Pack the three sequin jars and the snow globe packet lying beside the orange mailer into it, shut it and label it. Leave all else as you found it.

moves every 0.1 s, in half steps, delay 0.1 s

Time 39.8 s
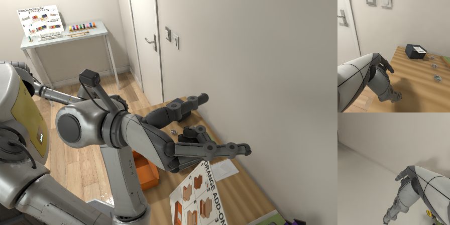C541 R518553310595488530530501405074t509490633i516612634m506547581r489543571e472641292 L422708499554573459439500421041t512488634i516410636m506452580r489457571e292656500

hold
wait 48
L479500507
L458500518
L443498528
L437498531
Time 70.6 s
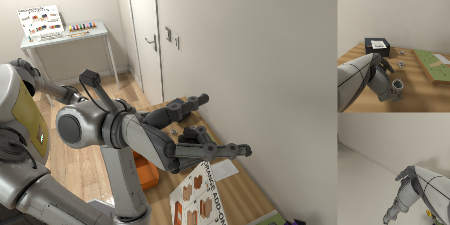C541 R518553310595488530530501405074t509490633i516612634m506547581r489543571e472641292 L472718465541573446421500439041t512488634i516410636m506452580r489457571e345677500

L503512491
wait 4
Lt500501500
L499498501t500498500i500504500
Lt501497500
Li500505500
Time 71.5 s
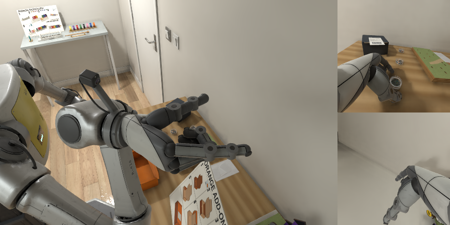C541 R518553310595488530530501405074t509490633i516612634m506547581r489543571e472641292 L473721464542573446421500439040t512488634i516411636m506452580r489457571e346679497

Li500505500
Lt500498500i500505500
Li500505500
Lt501498500i500506500
Lt501497500i500506500
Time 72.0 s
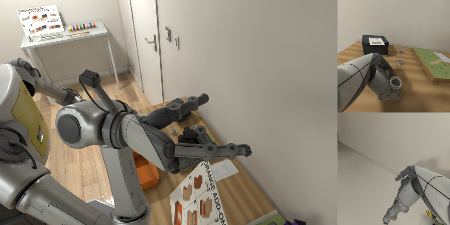C541 R518553310595488530530501405074t509490633i516612634m506547581r489543571e472641292 L473721464542573446421500439033t513485634i516419636m506452580r489457571e346679497

Lt501496500i500506500
Lt501496500i500506500
Lt501496500i500506500
Lt501496500i500506499
Lt501496500i500506499
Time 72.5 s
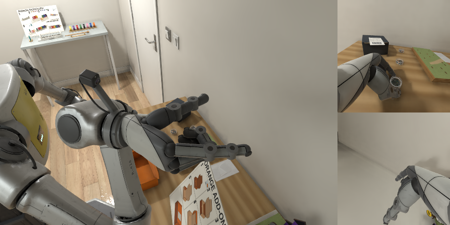C541 R518553310595488530530501405074t509490633i516612634m506547581r489543571e472641292 L473721464542573446421500439024t514480634i517427636m507452580r489457571e346679497

Lr501500499
Lt501490498i501510497m500500497r501499497
Lt501485497i502514496r500500497
Lt501485497m500500497r500500497
Lt501484497i502514496m500500497r500500497
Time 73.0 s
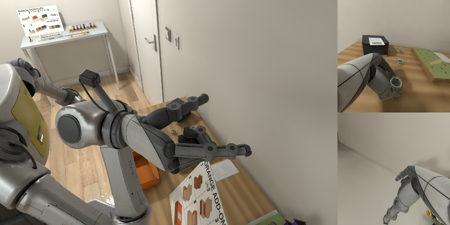C541 R518553310595488530530501405074t509490633i516612634m506547581r489543571e472641292 L473721464542573446421500439021t514479634i517430635m507452578r489456569e346679497

Lt501485497m500500497r500500497
Lt501485497m500500497r500500497
Lt501485497m500500497r500499497
Lt501485497m500500497r500499497
Lt501485497m500500497r500499497
Lt501485497m500500497
Lt501485497m500500497r500499498
